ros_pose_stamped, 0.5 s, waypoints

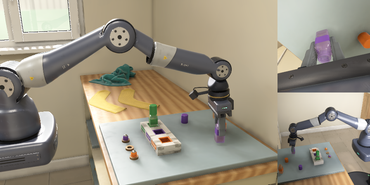R 734 -119 77, 11 -3 -99, 24 97 0, 30. Base. Camera 239 -863 497, 25 92 -31, 96 -27 -2
pose: {position: {x: 0.7341, y: -0.1193, z: 0.0766}, orientation: {x: 0.119, y: 0.991, z: -0.007, w: 0.054}}
gripper: {position: 0.0299}
base: {forward: 0.0000, left: 0.0000, turn_left: 0.000}

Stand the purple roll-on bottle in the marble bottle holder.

pose: {position: {x: 0.6402, y: -0.0722, z: 0.1153}, orientation: {x: -0.333, y: 0.941, z: 0.019, w: 0.051}}
gripper: {position: 0.0000}
base: {forward: 0.0000, left: -0.0001, turn_left: -0.001}
